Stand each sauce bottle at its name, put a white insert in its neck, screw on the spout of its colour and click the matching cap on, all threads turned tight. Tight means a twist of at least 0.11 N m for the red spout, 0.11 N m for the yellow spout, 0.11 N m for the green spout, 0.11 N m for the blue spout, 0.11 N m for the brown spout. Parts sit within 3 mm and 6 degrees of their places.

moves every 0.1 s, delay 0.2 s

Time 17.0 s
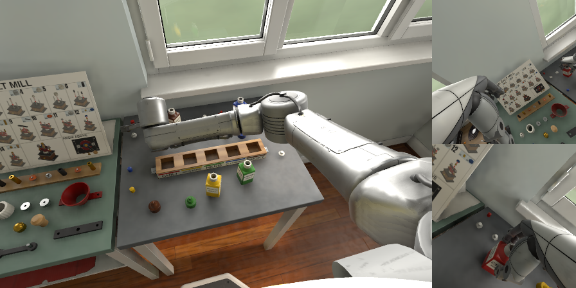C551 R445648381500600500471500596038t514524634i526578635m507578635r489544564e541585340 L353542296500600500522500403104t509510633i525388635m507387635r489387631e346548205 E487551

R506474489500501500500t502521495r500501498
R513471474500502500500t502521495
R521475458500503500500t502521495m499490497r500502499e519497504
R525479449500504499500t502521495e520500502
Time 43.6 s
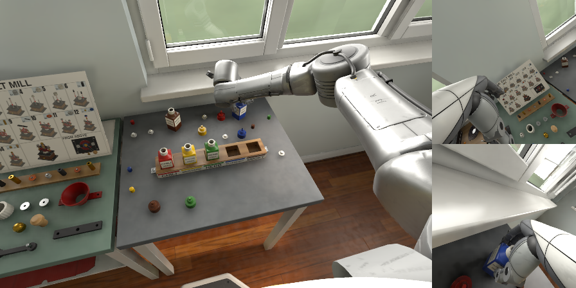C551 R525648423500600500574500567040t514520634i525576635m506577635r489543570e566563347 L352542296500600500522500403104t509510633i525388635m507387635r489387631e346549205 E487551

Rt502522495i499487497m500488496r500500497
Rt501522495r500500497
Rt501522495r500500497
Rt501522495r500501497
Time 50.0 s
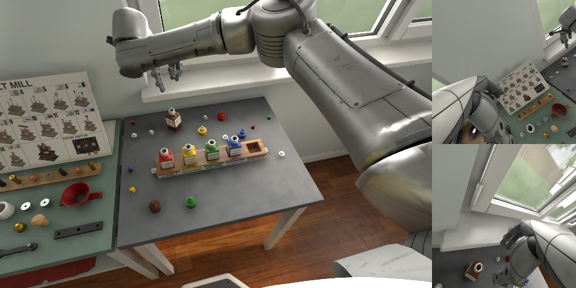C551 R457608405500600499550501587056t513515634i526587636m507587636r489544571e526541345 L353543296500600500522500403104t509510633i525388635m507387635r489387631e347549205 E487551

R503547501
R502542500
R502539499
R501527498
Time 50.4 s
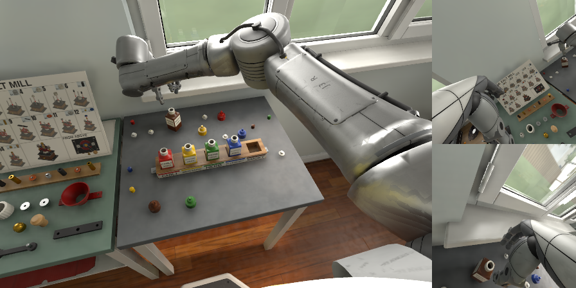C551 R456625405500600499550500586056t513515634i526587636m507587636r489544571e522552343 L353542296500600500522500403104t509510633i525388635m507387635r489387631e346548205 E487551

R502513499
hold
hold
hold
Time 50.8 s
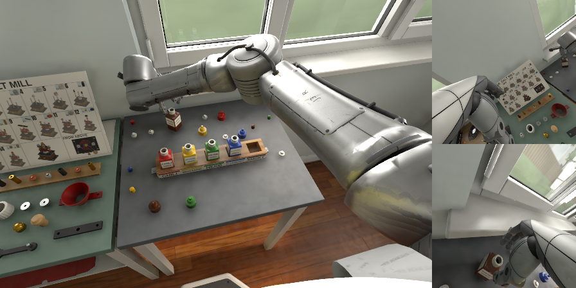C551 R457633405500600500550500586056t513515634i526587636m507587636r489544571e521557342 L353542296500600500522500403104t509510633i525388635m507387635r489387631e346548205 E487551

hold
R501509500
R502519501
R502526500e489518493
R502525500e490517492
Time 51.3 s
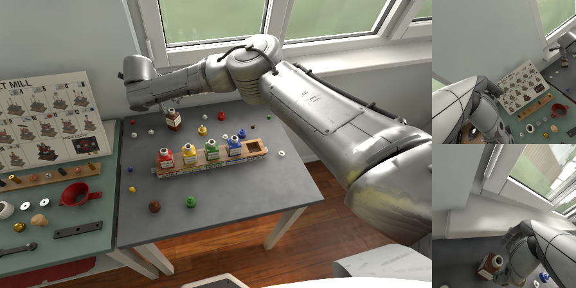C551 R456635406500600500550500587056t513515634i526587636m507587636r489544571e520560342 L353542296500600500522500403104t509510633i525388635m507387635r489387631e346548205 E487551

R501522498e489517493
R502518498t500502500i500498500m500498500
R502513498i500499500
R501506499t501509499i499495499m500495499r500500499
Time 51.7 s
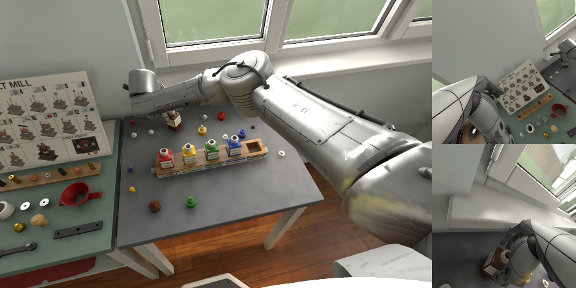C551 R457645406500600500550500586056t513515634i526587636m507587636r489544571e518565339 L353542296500600500522500403104t509510633i525388635m507387635r489387631e346548205 E487551

R501502500t500502500i500498500m500498500r500500501
Rt500507499i499495500m500496499r500500499
R502499499t500498500i500501500m500501500r500500501
Rt500501500i500499500m500499500
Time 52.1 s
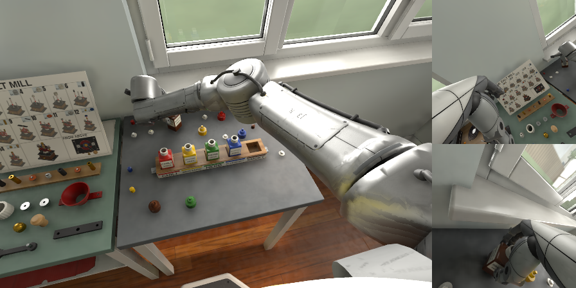C551 R457648406500600500550500586048t513519634i526583635m507583635r489544571e517567339 L353542296500600500522500403104t509510633i525388635m507387635r489387631e346548205 E487551

Rt500498500i500496500m500496500
hold
Ri500495500m500495500
Ri500495500m500496500
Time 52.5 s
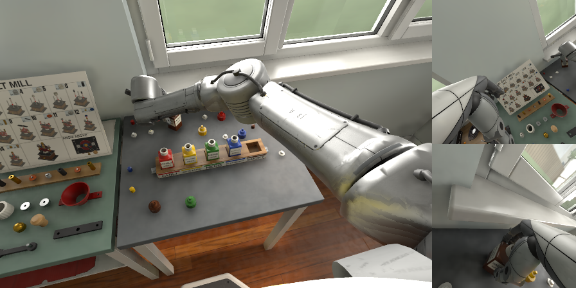C551 R457648406500600500550500586044t514520634i525580635m506580635r489544572e517567339 L353542296500600500522500403104t509510633i525388635m507387635r489387631e346548205 E487551

Ri500495500m500496500
Rt500501500i500499500m501500500
Rt501510499i500498499m500498499r500500498
Rt502519497i499494498m500494498r500500497
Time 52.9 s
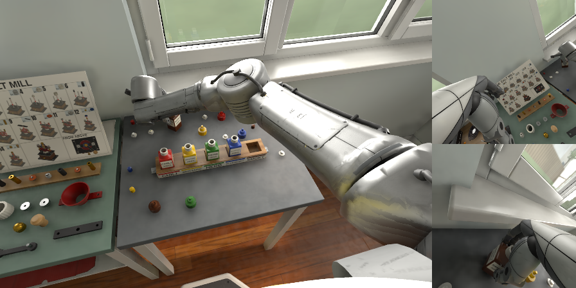C551 R457648406500600500550500586042t513518634i525575636m507576635r489544572e517567339 L353542296500600500522500403104t509510633i525388635m507387635r489387631e346548205 E487551

Rt502523496i499490498m499490497r500500497
Rt501521496r500500497
Rt501521496i499488498m500489497r500500497
Rt501521495i499488497r500500497
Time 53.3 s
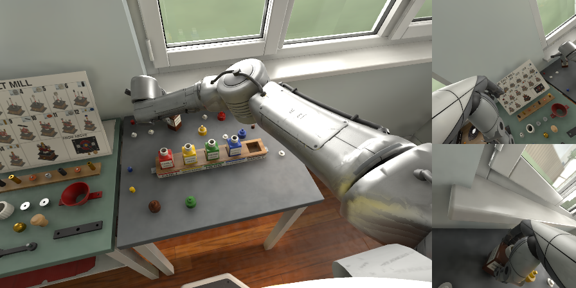C551 R457648406500600500550500586039t514522634i525576635m507576635r489544569e517567339 L353542296500600500522500403104t509510633i525388635m507387635r489387631e346548205 E487551

Rt501521495r500500497
Rt501522495r500501497
R502497499t501522495r500501497
R504485498t501522495r500501497
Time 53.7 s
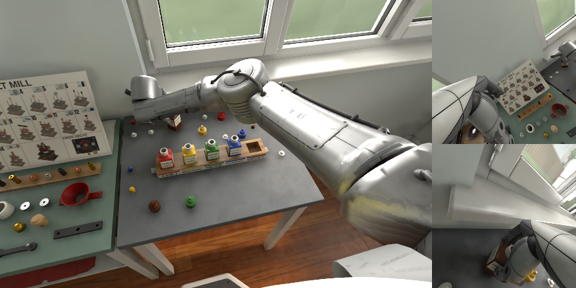C551 R457648406500600500550500586038t514521634i526575635m507576635r489544565e517567339 L353542296500600500522500403104t509510633i525388635m507387635r489387631e346548205 E487551

R509472496500498500500t501522495
R522466491500494500500t501522495r500501498e538469519
R537468484500491500500t501522495e555467522
R548474480500488500500t501522495r500502499e566469519
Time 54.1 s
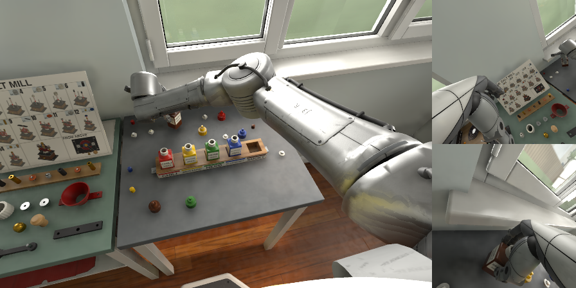C551 R459641405500600500548500588038t514521634i526575635m507576635r489545562e526560343 L353542296500600500522500403104t509510633i525388635m507387635r489387631e347548205 E487551

R552479478499487500500t501522495e569474512
R553483477498486500500t501522495e568478506
R553484477499486500500t501522495
R552485477499486500500t501522495e563479496
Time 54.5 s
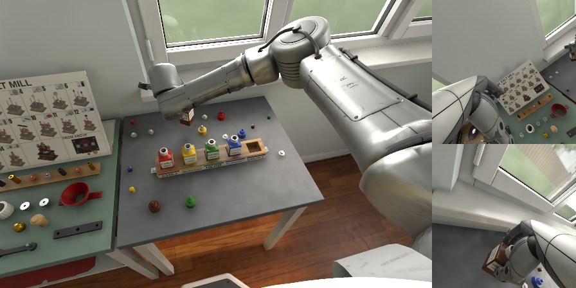C551 R477632397500600501533499594038t514521634i526575635m507576635r489547560e553548349 L353542296500600500522500403104t509510633i525388635m507387635r489387631e346549205 E487551

R552484477499486500500t501522495
R553483477499486500500t501522495
R553484477499486499500t501522495
R553485478499486499500t501522495e560482477
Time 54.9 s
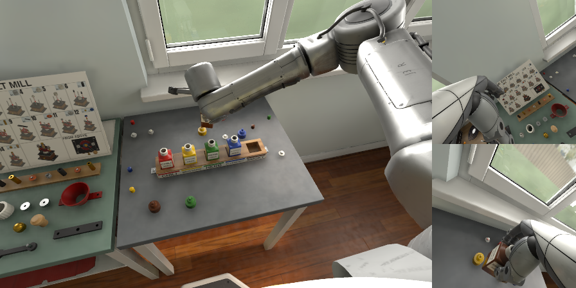C551 R497626388499600501514499599038t514521634i526575635m507576635r489547560e580541346 L352542296500600500522500403104t509510633i525388635m507387635r489387631e346549205 E487551

R553485477499486500500t501522495e558483472
R553489477499486500500t501522495e560486467
R552497478499486500500t501522495e555490465
R544516481499488500500t501522495e540502472
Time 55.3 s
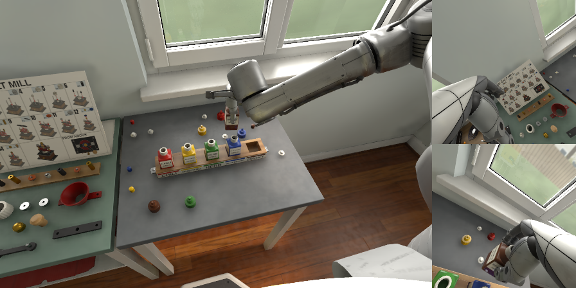C551 R518620379500600501494499600038t514521634i526575635m507576635r489547560e604534335 L352542296500600500522500403104t509510633i525388635m507387635r489387631e346548205 E487551

R533532486499491500500t501522495
R518539492499495500500t501522495
R508533497500498500500t501522495
R502519499t501522495
